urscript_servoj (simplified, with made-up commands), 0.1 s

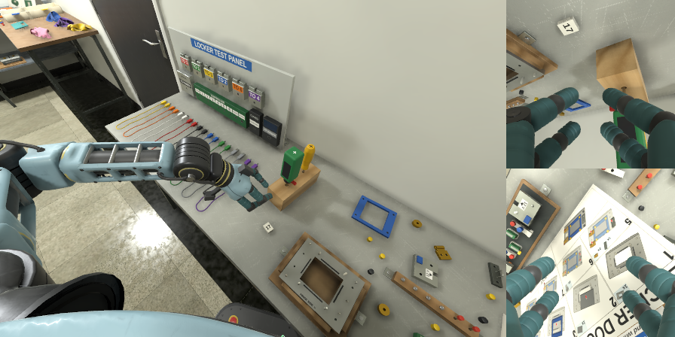R joints 79 140 -69 118 100 -96 -31, 157 -579 285, 0 -8 -100, 98 18 -1, 63, tips 19 -40 131, 19 40 131, -19 39 131, -19 -40 131. L joints 71 64 -86 133 -112 46 99, 408 69 159, 29 -57 -77, 89 46 0, 21, tips 19 18 131, 19 -19 131, -19 -18 131, -19 18 131. Torso joints 768. Base. Camera 125 18 613, 61 16 -77, 25 -97 0
right: servoj([1.3737, 2.4449, -1.1968, 2.0523, 1.7422, -1.6811, -0.5413])
right: rq_move(110)
right: set_thumb([0.019, -0.040, 0.131])
right: set_index([0.019, 0.040, 0.131])
right: set_middle([-0.019, 0.039, 0.131])
right: set_ring([-0.019, -0.040, 0.131])
left: servoj([1.2344, 1.1085, -1.5094, 2.3141, -1.9491, 0.8076, 1.7360])
left: rq_move(208)
left: set_thumb([0.019, 0.018, 0.131])
left: set_index([0.019, -0.019, 0.131])
left: set_middle([-0.019, -0.018, 0.131])
left: set_ring([-0.019, 0.018, 0.131])
set_torso([0.768])
set_base([0.000, 0.000, 0.0000])

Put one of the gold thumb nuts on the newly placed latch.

right: servoj([1.3722, 2.3234, -1.1179, 2.2347, 1.7812, -1.6931, -0.3713])
right: rq_move(108)
right: set_middle([-0.019, 0.040, 0.131])
left: servoj([1.2341, 1.1085, -1.5095, 2.3132, -1.9478, 0.8065, 1.7344])
set_base([0.000, 0.000, -0.0002])
